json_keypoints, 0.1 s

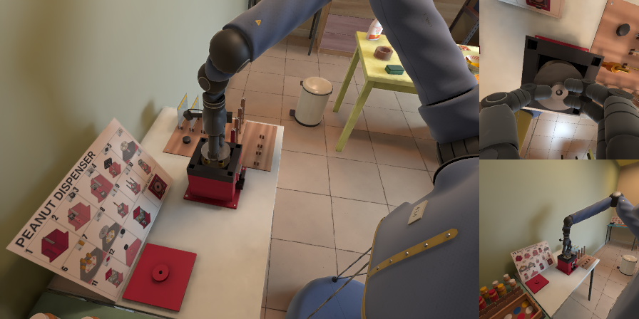R 719 -59 175, 1 -4 -100, 44 -90 4, 18, tips 0 -23 159, 15 17 160, -15 18 160. Base. Camera 402 451 788, 28 -61 -74, -89 -46 5
{"arm": {"points": [717.2, -54.4, 294.8, 710.4, -41.8, 174.2, 727.4, -76.1, 175.7], "thumb": [0.0, -23.2, 158.6], "index": [15.2, 17.1, 160.1], "middle": [-15.2, 18.1, 160.2]}, "base": [0.0, 0.0, 0.000]}

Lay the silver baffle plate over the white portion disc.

{"arm": {"points": [716.3, -53.3, 290.1, 713.0, -47.7, 169.7, 723.5, -68.6, 170.7], "thumb": [0.0, -19.0, 157.2], "index": [15.2, 12.3, 157.4], "middle": [-15.2, 13.3, 157.4]}, "base": [-0.1, 0.0, 0.000]}
